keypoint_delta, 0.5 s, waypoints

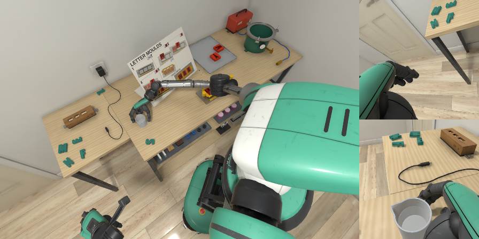R -231 875 480, 2 80 -59, -100 1 -2, 72, tips 15 3 124, 23 91 125, 6 90 125, -10 40 66, -21 40 59. L -284 742 -12, 0 100 0, 93 0 -37, 96, tips 15 12 123, 21 -106 124, 4 -106 125, -13 -107 122, -28 -104 102. Base. Camera 1713, -1 88 48, 100 1 0

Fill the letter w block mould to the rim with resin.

R500505496491501501509501501t500507500i500493500m500495500r500500500l500500500 L500500500 B500500500
